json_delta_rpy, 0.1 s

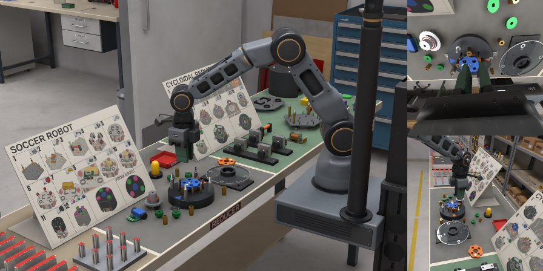R 462 242 129, -1 0 -100, 7 -100 0, 17. Base. Camera -544 1677 899, 51 -78 -37, -84 -54 -2

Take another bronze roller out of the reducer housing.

{"arm": {"position": {"x": 6.5, "y": 2.3, "z": -12.4}, "rotation": {"roll": 0.0, "pitch": 0.1, "yaw": -7.5}}}
